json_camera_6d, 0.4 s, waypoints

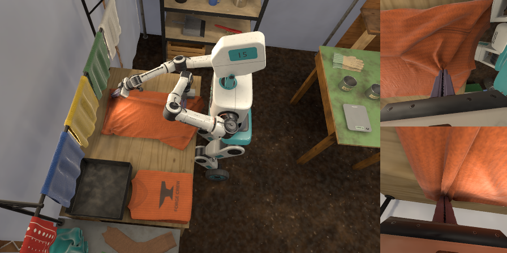R -523 -215 1734, -73 25 63, -8 89 -45, 2. L -47 -98 1670, -9 77 63, 100 8 4, 3. Base. Camera 2304, 6 -45 -89
{"right": {"position": [-0.523, -0.215, 1.734], "rotation": [0.675, 0.385, 0.629, -0.083, 0.887, -0.454], "gripper": 0.002}, "left": {"position": [-0.047, -0.098, 1.670], "rotation": [0.021, -0.627, 0.779, 0.996, 0.082, 0.039], "gripper": 0.003}, "base": [0.000, 0.000, 0.000]}

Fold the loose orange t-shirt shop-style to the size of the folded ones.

{"right": {"position": [-0.521, -0.212, 1.738], "rotation": [0.674, 0.396, 0.624, -0.090, 0.882, -0.462], "gripper": 0.001}, "left": {"position": [-0.050, -0.078, 1.683], "rotation": [0.032, -0.724, 0.689, 0.996, 0.080, 0.038], "gripper": 0.000}, "base": [0.000, 0.000, 0.000]}
